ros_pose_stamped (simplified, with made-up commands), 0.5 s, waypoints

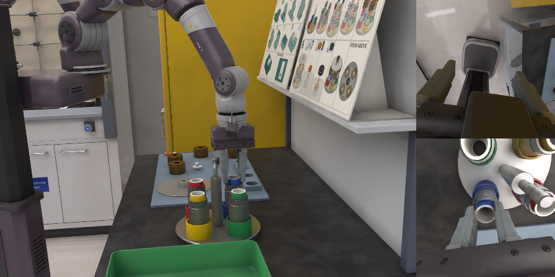R -70 -635 115, 0 0 -100, -41 91 0, 30. L 412 4 232, 0 0 -100, 0 -100 0, 94. Base. Camera -1024 -873 442, 93 29 -23, 29 -96 -4
right_pose: {position: {x: -0.0698, y: -0.6352, z: 0.1152}, orientation: {x: 0.212, y: -0.977, z: -0.002, w: 0.000}}
right_gripper: {position: 0.0304}
left_pose: {position: {x: 0.4124, y: 0.0039, z: 0.2315}, orientation: {x: -1.000, y: 0.000, z: 0.001, w: 0.001}}
left_gripper: {position: 0.0940}
base: {forward: 0.0000, left: 0.0000, turn_left: 0.000}

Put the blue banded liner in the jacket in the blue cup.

right_pose: {position: {x: -0.0001, y: -0.6143, z: 0.1271}, orientation: {x: 0.216, y: -0.976, z: 0.000, w: -0.002}}
right_gripper: {position: 0.0258}
left_pose: {position: {x: 0.4106, y: 0.0042, z: 0.2323}, orientation: {x: -1.000, y: 0.000, z: -0.001, w: 0.001}}
base: {forward: -0.0004, left: 0.0000, turn_left: 0.000}
